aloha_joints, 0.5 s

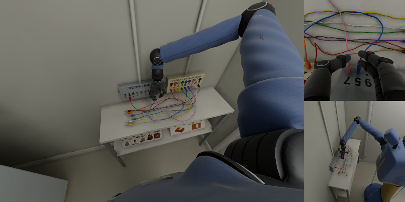R joints 105 46 -124 115 -68 -7 73, 698 -316 135, 10 -9 -99, 13 99 -7, 19, tips 0 -21 177, 15 20 178, -15 21 178. Torso joints 838. Base. Head -22 48. Camera 129 -37 792, 62 -25 -75, -37 -93 0
[1.837, 0.809, -2.158, 2.004, -1.179, -0.130, 1.273, 0.12, 0.000, -0.021, 0.177, 0.015, 0.020, 0.178, -0.015, 0.021, 0.178, 0.838, 0.000, 0.000, 0.000, -0.384, 0.837]

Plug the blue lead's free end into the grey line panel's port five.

[1.811, 0.803, -2.157, 1.956, -1.164, -0.136, 1.235, 0.12, 0.000, -0.021, 0.176, 0.015, 0.019, 0.178, -0.015, 0.021, 0.178, 0.841, 0.000, 0.000, 0.000, -0.384, 0.837]
